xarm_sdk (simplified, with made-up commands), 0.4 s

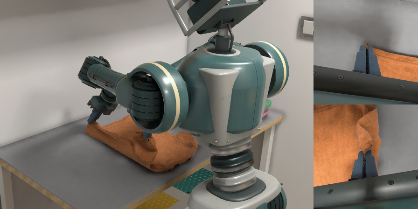R 337 -2 874, 1 26 -96, -13 96 26, 3. L 631 46 839, 46 28 -84, 15 -96 -24, 3. Base. Camera -732 873 1545, 71 -60 -37, -64 -77 4
right.set_servo_cartesian([336.9, -2.4, 874.3, 164.8, 2.5, -172.9])
right.set_gripper_position(22)
left.set_servo_cartesian([630.8, 45.7, 839.1, -164.1, -28.8, 0.9])
left.set_gripper_position(25)
base.move(0.0, 0.0, 0.0)

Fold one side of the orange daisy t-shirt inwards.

right.set_servo_cartesian([341.8, -46.8, 848.1, 159.7, 2.7, -173.1])
right.set_gripper_position(0)
left.set_servo_cartesian([633.1, 27.3, 828.3, -157.7, -29.3, -2.7])
left.set_gripper_position(7)
